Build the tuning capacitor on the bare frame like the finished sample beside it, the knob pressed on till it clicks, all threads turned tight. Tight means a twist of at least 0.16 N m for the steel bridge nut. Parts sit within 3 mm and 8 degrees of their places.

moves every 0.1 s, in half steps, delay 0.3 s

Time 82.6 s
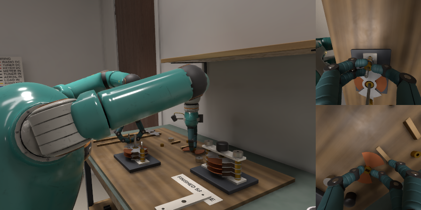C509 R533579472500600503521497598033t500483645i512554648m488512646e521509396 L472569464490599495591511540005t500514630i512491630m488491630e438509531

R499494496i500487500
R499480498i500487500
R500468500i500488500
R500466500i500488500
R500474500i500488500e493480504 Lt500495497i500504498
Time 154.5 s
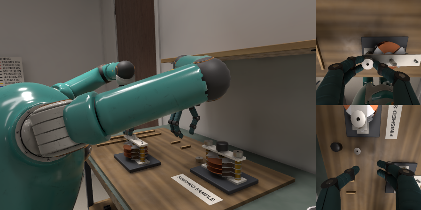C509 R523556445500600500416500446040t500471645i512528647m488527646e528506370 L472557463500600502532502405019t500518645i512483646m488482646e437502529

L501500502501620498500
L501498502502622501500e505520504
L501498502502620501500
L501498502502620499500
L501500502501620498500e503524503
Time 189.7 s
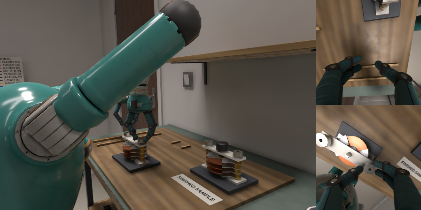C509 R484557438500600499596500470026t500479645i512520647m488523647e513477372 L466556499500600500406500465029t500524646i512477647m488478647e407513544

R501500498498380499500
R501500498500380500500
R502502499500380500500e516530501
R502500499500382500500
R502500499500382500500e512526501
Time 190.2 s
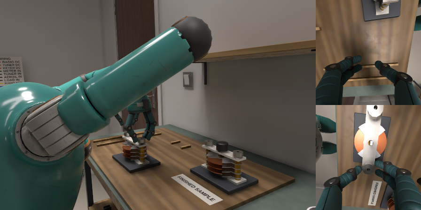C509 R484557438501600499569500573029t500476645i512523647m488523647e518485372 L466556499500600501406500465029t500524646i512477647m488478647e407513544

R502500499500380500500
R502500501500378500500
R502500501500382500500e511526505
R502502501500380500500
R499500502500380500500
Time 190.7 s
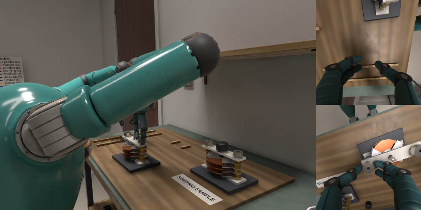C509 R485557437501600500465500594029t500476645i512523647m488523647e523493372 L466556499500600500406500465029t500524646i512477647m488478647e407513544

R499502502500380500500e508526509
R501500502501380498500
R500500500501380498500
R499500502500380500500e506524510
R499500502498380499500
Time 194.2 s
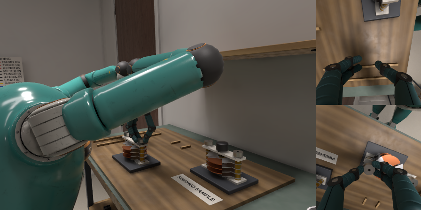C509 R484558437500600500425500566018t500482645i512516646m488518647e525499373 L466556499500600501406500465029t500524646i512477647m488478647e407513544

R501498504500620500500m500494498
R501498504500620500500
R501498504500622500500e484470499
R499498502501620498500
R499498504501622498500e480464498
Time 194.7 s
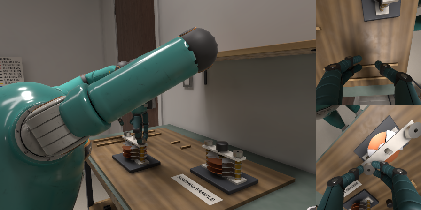C509 R484558437501600499527501596018t500481645i512515646m488517647e521491373 L465556499500600501406500465029t500524646i512477647m488478647e407513544

R499498502500620500500
R499498502500618500500
R499498502500618500500e477468500
R499498502500620500500
R499498502500612500500
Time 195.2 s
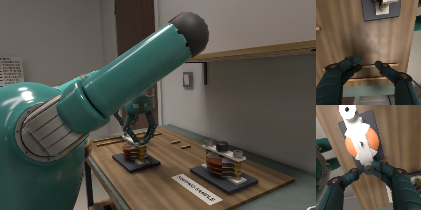C509 R484558438501600498599500517018t500482645i512515646m488518647e517483373 L466556499500600500406500465029t500524646i512477647m488478647e407513544

R498498501500570500500
hold
Rm500491498
hold
Rt500506498i500495498m500493498
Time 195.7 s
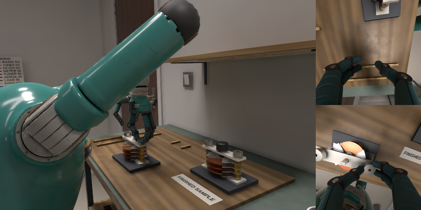C509 R484558438500600498576499436018t500483645i512516646m488519647e512476373 L466556499500600500406500465029t500524646i512477647m488478647e407513544

Rt500502499i500498499m500498499
R498496499500496500500t500499500i500501500m500501500
R498496499500482500500t500498500i500502500m500502500
R498496499500462500500t500496500i500503500m500503500e504504499
R498498499500428500500t500495500i500503500m500504500
R500498500500398500500m500503499
R501502498500382500500t500498500m500502499e521530498
R501500496500380500500t500499500i500502500m500500499
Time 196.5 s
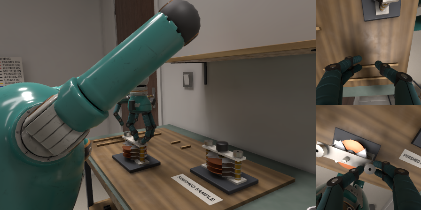C509 R484558438500600498585499447023t500481645i512520647m488522648e512477372 L466556499500600501406500465029t500524646i512477647m488478647e407513544

R501500496500382500500t500499500m500499500
R502500499500380500500e519528499
R502502499500380500500
R500500500500380500500
R501500498500380500500e514528502
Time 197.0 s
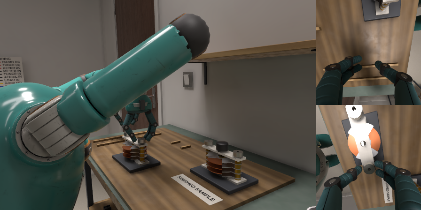C509 R484557437501600499589500546029t500477645i512522647m488524647e518485372 L466556499500600500406500465029t500524646i512477647m488478647e407513544

R502500499500380500500
R502500499500380500500
R502502501500380500500e512528503
R502500501500380500500
R501500502498378499500
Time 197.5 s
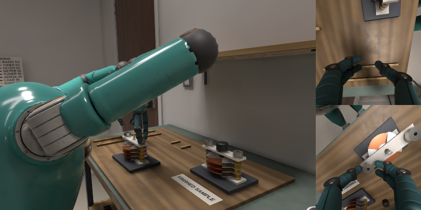C509 R484557437501600500498500600030t500476645i512523647m488523647e522492372 L466556499500600500406500465029t500524646i512477647m488478647e407513544

R501500502500380500500e507526510
R502502501500380500500
R502500501500380500500
R499500502500380500500e506522508
R499500502500380500500
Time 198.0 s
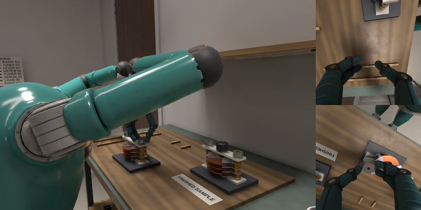C509 R484557438500600500409500542030t500476645i512523647m488523647e525500374 L466556499500600500406500465029t500524646i512477647m488478647e407513544

R499500502500380500500
R500502500500380500500e505528512
R500500500500382500500
R498500501500378500500e503522511
R498500501500378500500
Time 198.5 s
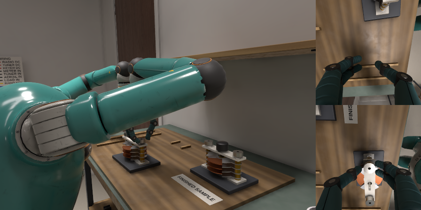C509 R484557438499600500423499436030t500476645i512523647m488523647e527508376 L466556499500600500406500465029t500524646i512477647m488478647e407513544

R498500499500380500500
R498502499500390500500
R500500500500428500500e500510506
hold
hold
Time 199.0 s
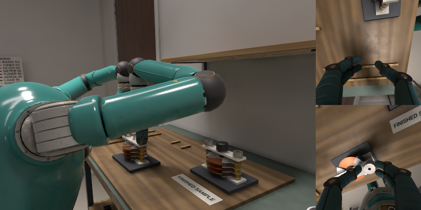C509 R484557438499600499523499403030t500476645i512523647m488523647e528515379 L466556499500600500406500465029t500524646i512477647m488478647e407513544

R500500500
Rt500504500i500495500m500495500
R500502500500504500500i500494500
R500504500500510500500t500504500m500494500
R500504500500518500500t500504501i500494500m500494500
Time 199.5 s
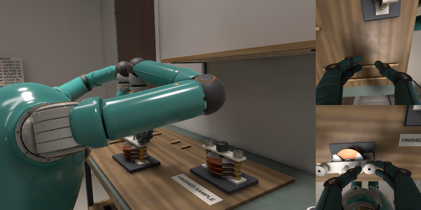C509 R484557438500600499552499415030t500476645i512523647m488523647e528516380 L466556499500600500406500465029t500524646i512477647m488478647e407513544

R500502500500532500500t500504501i500494500m500499500
R500500500500566500500t500501500i500498499m500498499
R500500500500600500500t500504498i500497499m500494498e499478487
R500500500500616500500t500507497i500496498m500491497
R500500500500620500500t500505497i500496498m500493497
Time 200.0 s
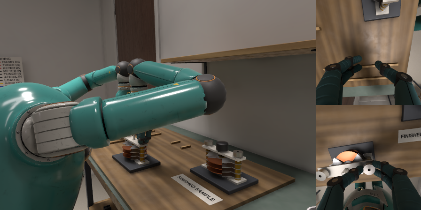C509 R484558438500600499539499408020t500481646i512516647m488519648e528516379 L466556499500600501406500465029t500524646i512477647m488478647e407513544

R500498500501620498500t500505498m500494498e496470486
R499498502501620498500t500506497i500496498m500494498
R499498502500620500500i500495498m500493498
R499498502502620501500t500507497i500494498e495474488
R499498502502622501500
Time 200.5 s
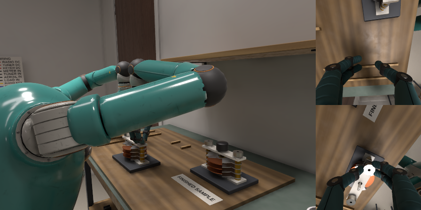C509 R485558438500600499441499419018t500482645i512516646m488518647e528509377 L466556499500600501406500465029t500524646i512477647m488478647e407513544

R498498501501620498500
R499498502500620500500e489468495
R499498502502620501500
R499498502502620501500
R499498504500618500500e488470499
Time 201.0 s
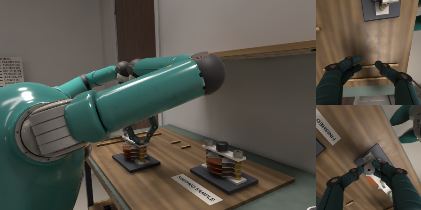C509 R484558437500600500402500518018t500482645i512516646m488518647e526503374 L466556499500600501406500465029t500524646i512477647m488478647e407513544

R499498504500620500500
R499498502501620498500
R499498502500620500500e486470498
R499498502500622500500
R499498502500622500500
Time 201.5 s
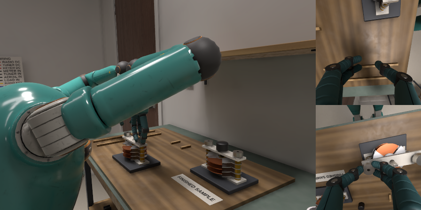C509 R484558437501600500472500596018t500481645i512515646m488517646e523495373 L466556499500600501406500465029t500524646i512477647m488478647e407513544

R499498502500620500500e482468499
R499498502500620500500
R498498501500620500500
R498498501500620500500e480466498
R497498503500620500500
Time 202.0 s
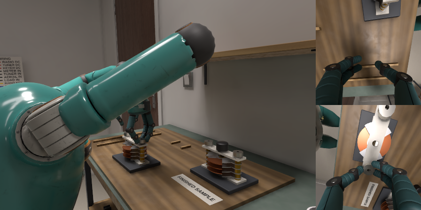C509 R484558437501600499574500567018t500481645i512515646m488517646e519487373 L466556499500600500406500465029t500524646i512477647m488478647e407513544

R497498503500620500500
R498498501500612500500e480472498
R498498501500572500500
R498498501
hold
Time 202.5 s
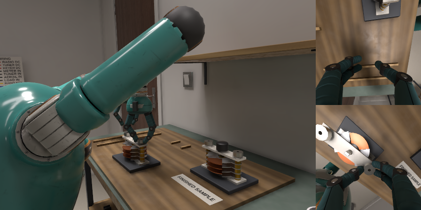C509 R484558438500600498593499463018t500482644i512516646m488519647e514479373 L466556499500600501406500465029t500524646i512477647m488478647e407513544

hold
Rt500503499i500497499m500496499
R498496501500496500500t500501500i500499500m500499500
R498494499500482500500t500498500i500502500m500501500
R498496499500462500500t500497500i500503500m500502500
R498498499500428500500t500496500i500503499m500503499
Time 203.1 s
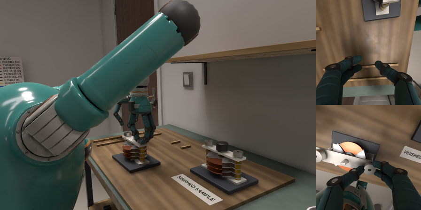C509 R484558438500600498576499435018t500483644i512517647m488519647e512477373 L466556499500600500406500465029t500524646i512477647m488478647e407513544

R498500499500398500500e519524499
R501500498500382500500t500499500
R501500496500380500500i500501500m500501500e519528499
R501500496500380500500t500499500i500502500
R501500498500380500500t500498500
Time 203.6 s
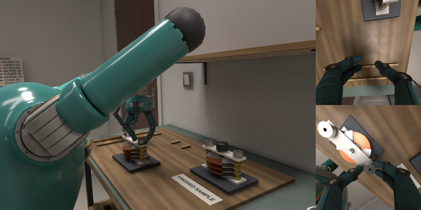C509 R484557438501600499600499491026t500479645i512521646m488523647e515480373 L466556499500600500406500465029t500524646i512477647m488478647e407513544

R502502499500382500500t500498501e516530501
R502500499500380500500t500498501
R502500501500380500500e512524501
R502500501500380500500
R502500501500380500500
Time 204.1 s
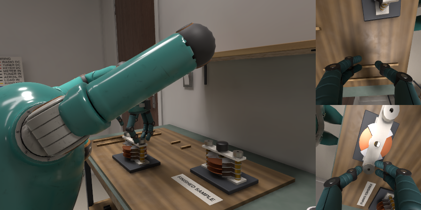C509 R484558437501600499551500586029t500477645i512523646m488523647e520489372 L466556499500600500406500465029t500524646i512477647m488478647e407513544

R502500501500380500500e512528503
R502500501500382500500
R500500500498380499500
R502502501498380499500e510528507
R502502501500380500500
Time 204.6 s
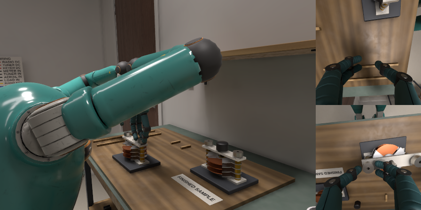C509 R484557437500600500445500584030t500476646i512523646m488523647e524496373 L466556499500600500406500465029t500524646i512477647m488478647e407513544

R500500500500380500500e506524508
R499500502500380500500
R499500502500380500500e506524510
R499500502500380500500
R499500502500380500500
